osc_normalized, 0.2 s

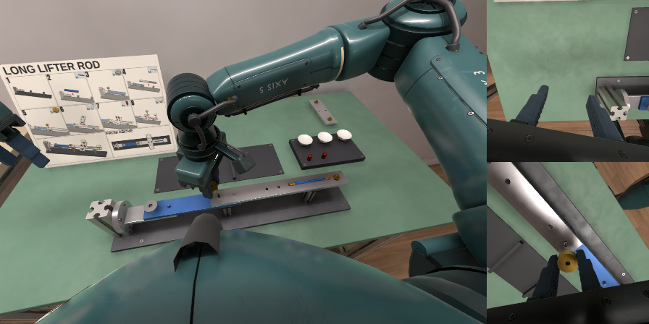R 338 18 133, 0 0 -100, -89 46 0, 26. L 416 369 207, 0 0 -100, -24 -97 0, 57. Base. Head -10 50. Camera 105 -13 485, 63 -11 -77, -17 -98 0

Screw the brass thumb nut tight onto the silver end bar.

[-0.008, -0.005, -0.002, 0.000, 0.000, 0.000, 1.00, 0.000, 0.000, 0.000, 0.000, 0.000, 0.000, -0.03, 0.000, 0.000, 0.000, 0.000, 0.000]
